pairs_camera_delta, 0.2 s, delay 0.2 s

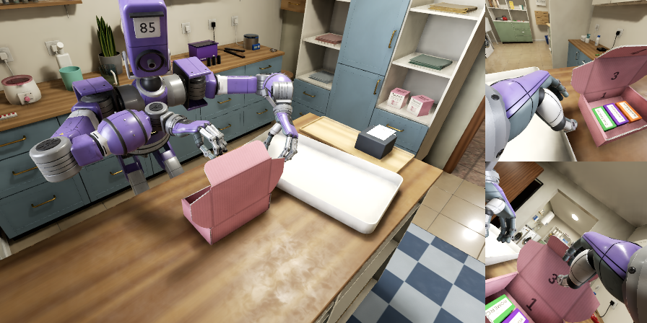R -75 -24 824, 56 83 4, 65 -40 -65, 32, tips 15 25 124, 21 74 125, 4 70 125, -12 72 121. L 103 -29 951, -48 86 17, -64 -47 60, 54, tips 15 -12 124, 21 -82 125, 4 -82 125, -12 -83 121. Base. Camera 685, 3 -80 -60

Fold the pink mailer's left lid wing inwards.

R: position x=+1 y=+25 z=+20 rotation rx=+5.6 ry=-15.3 rz=+4.2 grip=-12 thumb thumb_x=+1 thumb_y=+10 thumb_z=-2 index index_x=-1 index_y=-11 index_z=-1 middle middle_x=+0 middle_y=-5 middle_z=+0 ring ring_x=+0 ring_y=-5 ring_z=+0 | L: position x=+20 y=+12 z=-5 rotation rx=-7.1 ry=-5.0 rz=+6.6 grip=+1 thumb thumb_x=+0 thumb_y=+0 thumb_z=+0 index index_x=+0 index_y=+0 index_z=+0 middle middle_x=+0 middle_y=+0 middle_z=+0 ring ring_x=+0 ring_y=+0 ring_z=+0 | base forward=+0 left=+0 turn_left=+0.0
